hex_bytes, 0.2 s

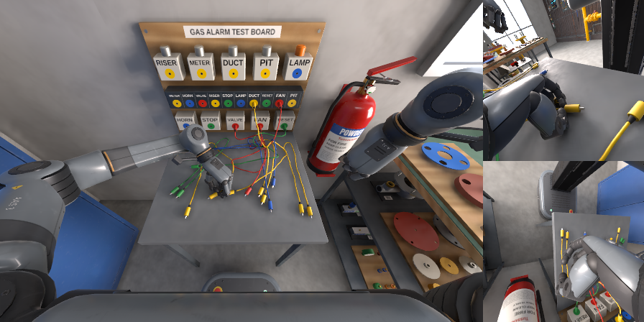R 308 326 279, 29 72 63, -63 64 -44, 7, tips 17 30 107, 25 63 109, 6 44 75, -13 40 67. L -80 523 284, -5 95 -31, -91 9 41, 0, tips 17 -37 104, 24 -52 108, 6 -44 72, -13 -41 64. Base. Head 0 50. Camera 1281, 0 76 65, 100 0 0

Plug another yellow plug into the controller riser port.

800800800800800800ED08008008008008008008008008008008008008467F7754800800800FF08017EB8007FF80E7F88008017F38008007F4800800800800800
